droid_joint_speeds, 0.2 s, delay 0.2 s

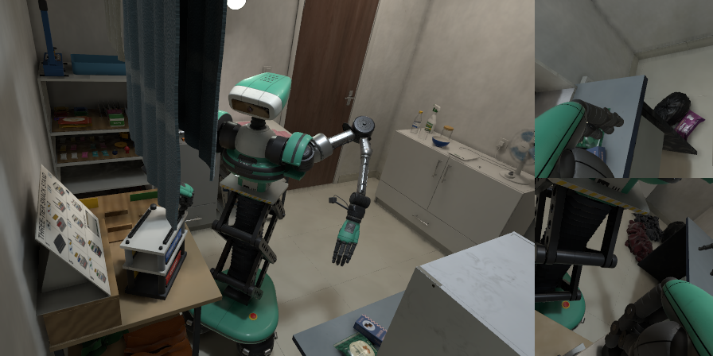R joints 85 45 -79 98 122 -93 -85, 387 -111 248, 1 1 -100, -76 65 -1, 0, tips 16 58 118, 24 46 124, 5 38 117, -10 42 57, -22 42 52. L joints 61 147 -99 135 113 -20 -32, 169 482 151, -4 0 -100, -100 -1 4, 96, tips 15 12 123, 21 -106 124, 4 -106 125, -13 -107 122, -28 -104 102. Torso joints 312. Base. Camera 1298 556 1014, -83 -31 -47, -41 90 13

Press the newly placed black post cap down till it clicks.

[-0.04, -0.02, -0.02, -0.03, -0.04, 0.02, -0.04, 1.00, 0.001, 0.004, -0.005, -0.002, -0.005, -0.005, -0.001, -0.005, -0.005, 0.000, 0.000, 0.000, 0.000, 0.000, 0.000, -0.02, -0.02, 0.01, -0.01, -0.01, 0.01, 0.02, 0.00, 0.000, 0.000, 0.000, 0.000, 0.000, 0.000, 0.000, 0.000, 0.000, 0.000, 0.000, 0.000, 0.000, 0.000, 0.000, 0.000, 0.000, 0.000, 0.00]
